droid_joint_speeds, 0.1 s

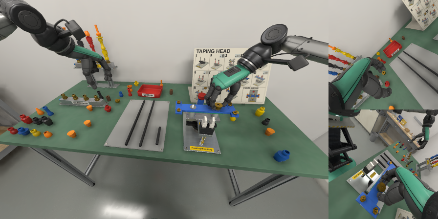R joints 111 48 -92 86 130 -81 -66, 507 -146 149, 0 -1 -100, -24 97 -1, 28, tips 15 26 124, 24 68 125, 6 68 125, -10 40 66, -21 39 59. L joints 118 74 -86 108 86 -76 26, 527 305 215, -1 1 -100, -99 17 1, 56, tips 15 -11 125, 24 -82 126, 6 -82 125, -10 -40 66, -22 -39 59. Torso joints 204. Base. Head 7 31. Camera 166 11 405, 75 10 -65, 12 -99 -2

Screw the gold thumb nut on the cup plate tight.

[-0.16, -0.86, 0.15, -1.03, 0.00, -1.43, -1.73, 0.78, 0.001, 0.016, 0.000, -0.001, -0.035, 0.001, 0.000, -0.035, -0.001, 0.000, 0.000, 0.000, 0.000, 0.000, 0.000, 0.00, 0.00, 0.00, 0.00, 0.00, 0.00, 0.00, 0.41, 0.000, 0.000, 0.000, 0.000, 0.000, 0.000, 0.000, 0.000, 0.000, 0.000, 0.000, 0.000, 0.000, 0.000, 0.000, -0.001, 0.000, 0.000, 0.00, 0.00, 0.00]
